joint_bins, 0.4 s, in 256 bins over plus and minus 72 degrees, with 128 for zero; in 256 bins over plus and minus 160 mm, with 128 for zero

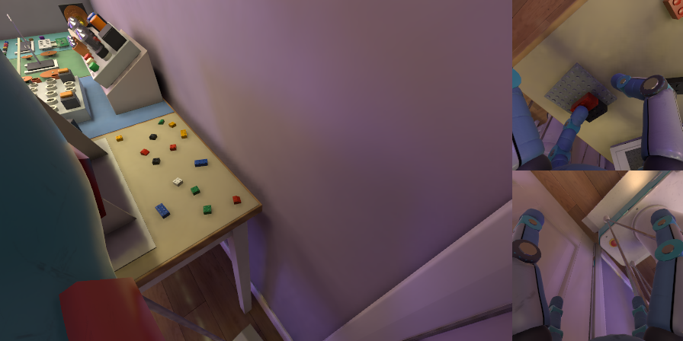R joints 12 39 -86 97 -164 60 172, 122 -222 670, -1 0 -100, 0 100 0, 126, tips 0 -73 123, 72 0 123, 0 72 123, -72 0 123. L joints -13 80 -112 118 -51 -47 41, -171 404 824, 1 -8 -100, -6 99 -8, 39, tips 0 28 124, 96 0 108, 0 -24 121, -97 0 108. Torso joints 591. Base. Head 47 45. Camera 131 59 1188, 48 52 -71, 73 -68 0

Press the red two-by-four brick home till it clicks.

128 128 128 128 128 128 128 255 128 128 128 128 128 128 128 128 128 128 128 128 128 126 129 124 129 130 129 91 128 128 128 128 128 128 128 125 129 128 128 128 128 128 128 128 128 128
